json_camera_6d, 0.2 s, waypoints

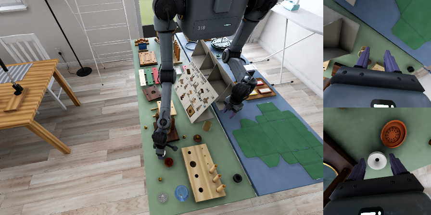R 1 292 971, 4 62 78, -18 77 -61, 68. L 425 40 950, 4 63 78, 55 64 -54, 42. Base. Camera 974, -3 -62 -78
{"right": {"position": [0.001, 0.292, 0.971], "rotation": [0.983, 0.118, -0.142, -0.181, 0.774, -0.607], "gripper": 0.068}, "left": {"position": [0.425, 0.040, 0.950], "rotation": [0.833, -0.449, 0.325, 0.553, 0.636, -0.539], "gripper": 0.042}, "base": [0.000, 0.000, 0.000]}

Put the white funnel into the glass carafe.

{"right": {"position": [0.000, 0.294, 0.973], "rotation": [0.982, 0.122, -0.143, -0.184, 0.773, -0.607], "gripper": 0.068}, "left": {"position": [0.425, 0.040, 0.950], "rotation": [0.833, -0.451, 0.322, 0.553, 0.636, -0.539], "gripper": 0.042}, "base": [0.000, -0.001, 0.000]}
